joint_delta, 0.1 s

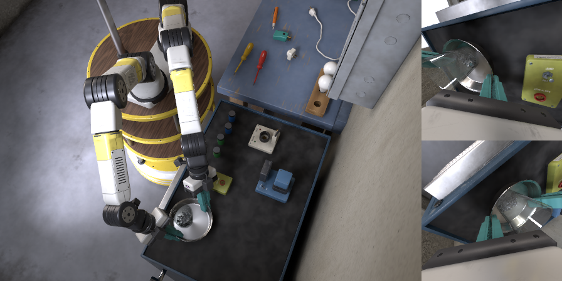R joints 63 34 2 79 31 57 -57, 491 -661 990, 50 16 -85, 28 90 33, 5. L joints -60 63 -6 52 1 41 39, 536 -533 992, 28 -43 -86, 35 88 -32, 6. Camera 761 -827 2225, -23 39 -89, 91 41 -5

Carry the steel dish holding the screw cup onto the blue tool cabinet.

R499502499497500504504515 L500499501502500499499514
